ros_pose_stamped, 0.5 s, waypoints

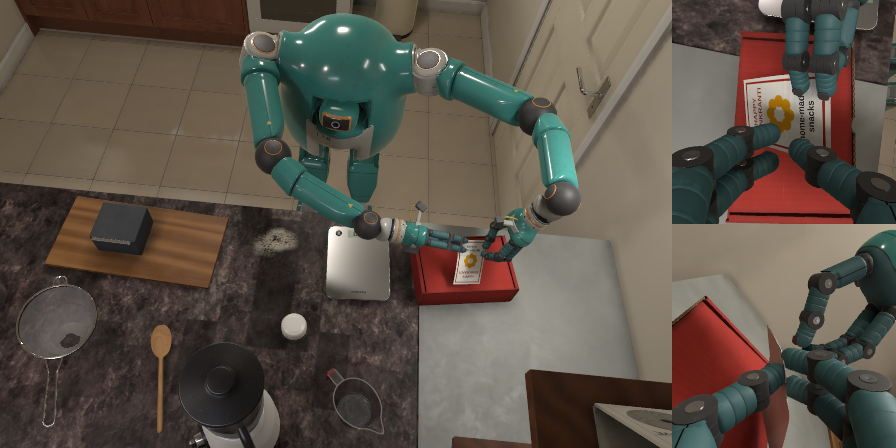R 523 329 159, 6 99 -12, 52 7 85, 0, tips 0 -7 144, 12 6 146, -12 6 146. L 540 393 179, 5 -41 -91, -99 -15 1, 6, tips 0 12 145, 12 -11 146, -12 -11 147. Base. Camera 1223 34 1317, -53 -1 -85, -9 100 4
right_pose: {position: {x: 0.5231, y: 0.3288, z: 0.1589}, orientation: {x: -0.221, y: -0.715, z: -0.644, w: 0.159}}
right_gripper: {position: 0.0000}
right_thumb: {thumb_x: 0.0000, thumb_y: -0.0070, thumb_z: 0.1444}
right_index: {index_x: 0.0115, index_y: 0.0060, index_z: 0.1460}
right_middle: {middle_x: -0.0115, middle_y: 0.0059, middle_z: 0.1463}
left_pose: {position: {x: 0.5403, y: 0.3926, z: 0.1791}, orientation: {x: 0.741, y: -0.638, z: 0.155, w: 0.142}}
left_gripper: {position: 0.0059}
left_thumb: {thumb_x: 0.0000, thumb_y: 0.0122, thumb_z: 0.1455}
left_index: {index_x: 0.0115, index_y: -0.0108, index_z: 0.1464}
left_middle: {middle_x: -0.0115, middle_y: -0.0108, middle_z: 0.1466}
base: {forward: 0.0000, left: 0.0000, turn_left: 0.000}

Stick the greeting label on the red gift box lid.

right_pose: {position: {x: 0.5121, y: 0.3303, z: 0.1384}, orientation: {x: -0.231, y: -0.725, z: -0.611, w: 0.219}}
right_thumb: {thumb_x: 0.0000, thumb_y: 0.0003, thumb_z: 0.1408}
right_index: {index_x: 0.0115, index_y: -0.0002, index_z: 0.1431}
right_middle: {middle_x: -0.0115, middle_y: -0.0028, middle_z: 0.1424}
left_gripper: {position: 0.0067}
left_thumb: {thumb_x: 0.0000, thumb_y: 0.0129, thumb_z: 0.1457}
left_index: {index_x: 0.0115, index_y: -0.0112, index_z: 0.1465}
left_middle: {middle_x: -0.0115, middle_y: -0.0112, middle_z: 0.1465}
base: {forward: 0.0000, left: 0.0001, turn_left: 0.000}
